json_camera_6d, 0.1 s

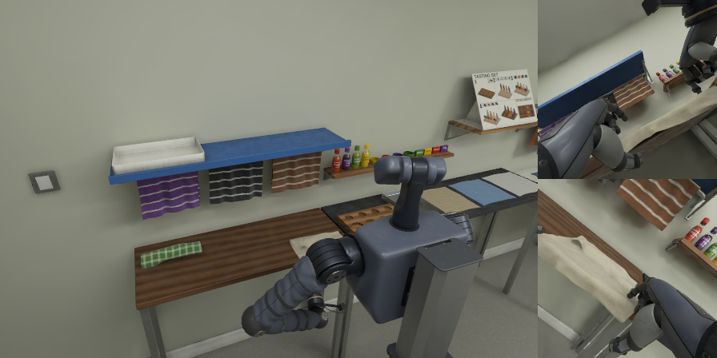R 365 328 1493, -21 66 72, -42 -73 54, 55, tips 15 -3 124, 15 91 126, 7 43 74, -10 40 66, -21 39 59. L 179 375 1412, -12 -29 95, 3 96 29, 42, tips 15 -7 124, 15 -86 125, 6 -44 74, -10 -40 66, -21 -39 59. Base. Camera 1816, -1 -89 -45
{"right": {"position": [0.365, 0.328, 1.493], "rotation": [-0.885, 0.191, -0.425, -0.418, -0.728, 0.543], "gripper": 0.055, "thumb": [0.015, -0.003, 0.124], "index": [0.015, 0.091, 0.126], "middle": [0.007, 0.043, 0.074], "ring": [-0.010, 0.040, 0.066], "little": [-0.021, 0.039, 0.059]}, "left": {"position": [0.179, 0.375, 1.412], "rotation": [0.993, -0.061, 0.103, 0.028, 0.955, 0.294], "gripper": 0.042, "thumb": [0.015, -0.007, 0.124], "index": [0.015, -0.086, 0.125], "middle": [0.006, -0.044, 0.074], "ring": [-0.010, -0.040, 0.066], "little": [-0.021, -0.039, 0.059]}, "base": [0.000, 0.000, 0.000]}

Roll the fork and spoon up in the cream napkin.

{"right": {"position": [0.367, 0.324, 1.489], "rotation": [-0.876, 0.202, -0.439, -0.423, -0.759, 0.495], "gripper": 0.046, "thumb": [0.015, 0.007, 0.125], "index": [0.015, 0.086, 0.126], "middle": [0.007, 0.043, 0.072], "ring": [-0.010, 0.040, 0.064], "little": [-0.021, 0.040, 0.058]}, "left": {"position": [0.179, 0.374, 1.412], "rotation": [0.993, -0.060, 0.103, 0.028, 0.956, 0.293], "gripper": 0.043, "thumb": [0.015, -0.008, 0.124], "index": [0.015, -0.085, 0.125], "middle": [0.006, -0.043, 0.074], "ring": [-0.010, -0.040, 0.065], "little": [-0.021, -0.039, 0.059]}, "base": [0.000, 0.000, 0.000]}
